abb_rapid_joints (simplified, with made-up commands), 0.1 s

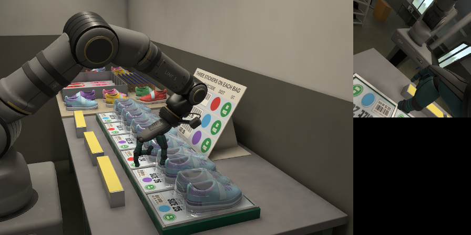R joints 11 44 30 85 -5 93 -154, 406 82 117, -4 0 -100, -99 11 4, 35, tips 13 7 105, 13 72 105, 5 36 63. Torso joints 582. Base. Camera 165 -724 505, 35 89 -30, 93 -36 1
MoveAbsJ [11.3,44.1,30.2,84.9,-5.3,92.5,-153.6], v10, fine, tool0;
g_MoveTo 34.9;
Set_thumb [12.5,6.6,104.6];
Set_index [12.9,71.8,105.5];
Set_middle [5.3,36.5,62.6];
Set_torso [582.2];
Set_base [0.0,0.0,0.0];

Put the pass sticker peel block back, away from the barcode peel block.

MoveAbsJ [3.4,44.5,33.6,82.6,-2.9,92.3,-146.2], v400, fine, tool0;
g_MoveTo 35.1;
Set_thumb [12.9,6.6,104.6];
Set_index [12.9,71.7,105.4];
Set_middle [5.5,36.6,62.9];
Set_base [0.0,-0.2,0.0];
